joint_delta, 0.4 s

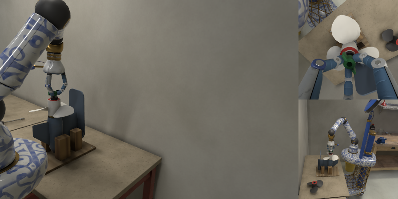R joints 12 34 78 105 -34 72 32, 342 293 335, -3 -1 -100, 72 69 -3, 20, tips 0 -16 147, 18 9 146, -15 10 145. Torso joints 529. Base. Camera 35 -729 635, 63 72 -29, 77 -63 9

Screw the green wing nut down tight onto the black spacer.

R455425399497581462827503t500497500i501500500m499501500 B500500500
